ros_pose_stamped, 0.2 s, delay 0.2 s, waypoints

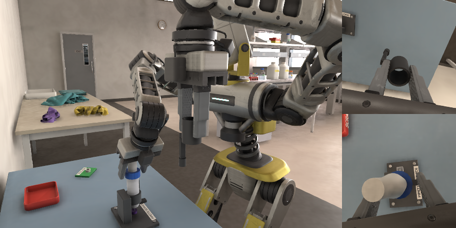R 445 -24 910, -2 -50 -86, -100 4 0, 59. L 484 261 1104, 0 0 -100, 15 99 0, 32. Base. Camera 755 553 1208, -60 -77 -20, -79 61 0
right_pose: {position: {x: 0.4450, y: -0.0238, z: 0.9097}, orientation: {x: 0.669, y: -0.697, z: 0.180, w: 0.188}}
right_gripper: {position: 0.0586}
left_pose: {position: {x: 0.4843, y: 0.2614, z: 1.1042}, orientation: {x: 0.075, y: 0.997, z: -0.001, w: 0.001}}
left_gripper: {position: 0.0322}
base: {forward: 0.0000, left: 0.0000, turn_left: 0.000}

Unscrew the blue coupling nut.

right_pose: {position: {x: 0.4450, y: -0.0239, z: 0.9092}, orientation: {x: 0.669, y: -0.696, z: 0.180, w: 0.187}}
right_gripper: {position: 0.0286}
left_pose: {position: {x: 0.4838, y: 0.2603, z: 1.1041}, orientation: {x: 0.075, y: 0.997, z: -0.001, w: -0.002}}
left_gripper: {position: 0.0186}
base: {forward: -0.0001, left: 0.0002, turn_left: 0.000}
